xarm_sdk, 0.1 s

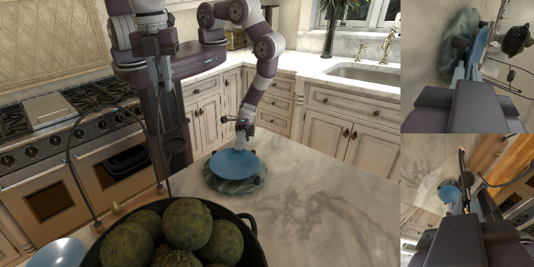R 378 -265 404, 0 0 -100, -72 -70 0, 17. L 347 27 48, 48 -79 -39, 19 -34 92, 18. Base. Camera 863 -527 587, -69 51 -51, 63 77 -10
right.set_servo_cartesian([377.7, -264.8, 403.6, 179.7, 0.1, -45.7])
right.set_gripper_position(158)
left.set_servo_cartesian([346.6, 26.6, 48.3, 112.9, -1.0, 30.9])
left.set_gripper_position(166)
base.move(0.0, 0.0, 0.0)

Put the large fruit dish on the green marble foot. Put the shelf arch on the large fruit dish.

right.set_servo_cartesian([377.7, -261.8, 404.9, 179.7, 0.1, -45.2])
right.set_gripper_position(0)
left.set_servo_cartesian([343.8, 30.4, 50.4, 112.9, -1.0, 30.9])
base.move(0.0, 0.1, 0.0)
